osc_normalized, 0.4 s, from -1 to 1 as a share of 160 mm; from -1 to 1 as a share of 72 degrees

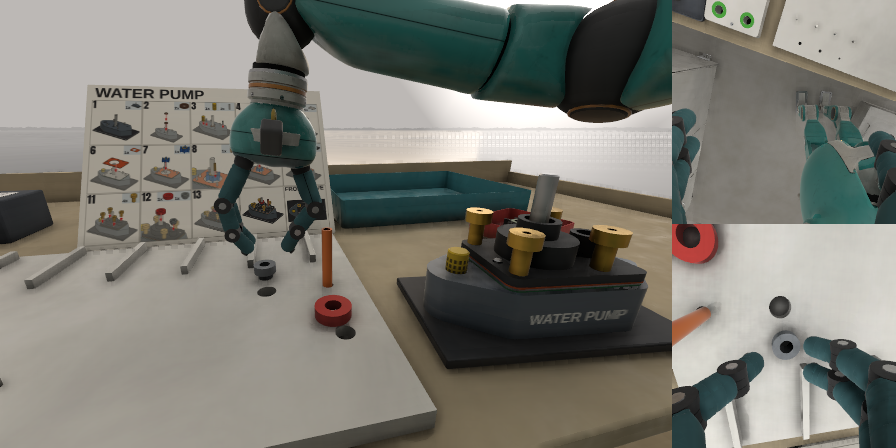R 505 -125 66, 2 13 -99, 28 95 13, 30, tips 0 -24 146, 12 23 146, -12 22 147. L 344 275 398, 0 0 -100, 0 -100 0, 126, tips 0 75 145, 12 -74 147, -12 -74 147. Base. Head -29 18. Camera 190 -45 189, 83 -45 -31, -48 -88 0

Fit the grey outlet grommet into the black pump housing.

[-0.002, 0.012, -0.040, 0.000, 0.000, 0.000, 0.54, 0.000, 0.000, 0.000, 0.000, 0.000, 0.000, 0.000, 0.000, 0.000, 0.000, 0.000, 0.000, 0.000, 0.000, 0.000, -1.00, 0.000, 0.000, 0.000, 0.000, 0.000, 0.000, 0.000, 0.000, 0.000, 0.000, 0.000, 0.000, 0.000, 0.000]
